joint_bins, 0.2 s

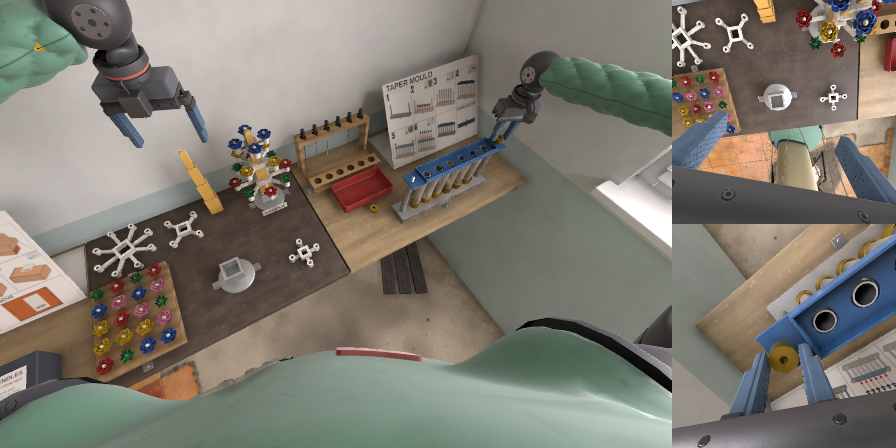R joints 68 67 -83 86 82 -75 -158, 774 -604 215, 0 0 -100, 5 100 0, 30. L joints 74 60 -68 130 -91 101 -112, 588 250 465, 0 0 -100, 0 -100 0, 110. Torso joints 947. Base. Camera 132 -10 841, 52 -6 -85, -12 -99 0

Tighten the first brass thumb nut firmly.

128 128 128 128 128 128 128 0 128 128 128 128 128 128 128 255 128 128 128 128
